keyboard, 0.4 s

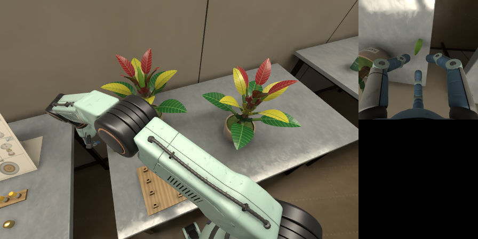R -355 664 401, 12 98 15, -98 9 18, 40, tips 0 -28 147, 24 14 146, -24 14 146. Base. Head -20 53. Camera 811, 0 80 60, 100 0 0

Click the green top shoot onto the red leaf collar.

> d2 f11 l1
